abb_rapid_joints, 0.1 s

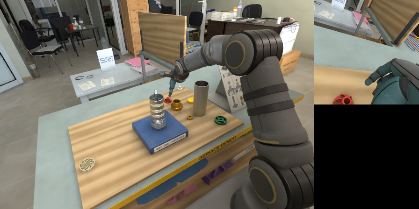R joints 18 32 8 87 -17 21 44, 630 -100 855, 17 23 -96, 80 -59 0, 36, tips 12 6 104, 12 72 105, 6 36 62. Torso joints 429. Base. Camera 7 295 1273, 74 -37 -56, -49 -87 -7
MoveAbsJ [17.7,32.3,8.1,87.3,-17.3,21.3,43.7], vmax, fine, tool0;
g_MoveTo 35.7;
Set_thumb [12.2,5.7,104.3];
Set_index [12.4,72.0,105.4];
Set_middle [5.6,36.1,62.1];
Set_torso [428.9];
Set_base [0.0,0.0,0.0];

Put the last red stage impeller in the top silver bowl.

MoveAbsJ [11.1,35.3,1.6,87.2,-19.7,18.7,51.5], vmax, fine, tool0;
g_MoveTo 21.1;
Set_thumb [12.2,16.7,104.3];
Set_index [12.4,61.0,105.4];
Set_middle [5.5,36.1,62.2];
Set_base [0.0,0.1,0.0];
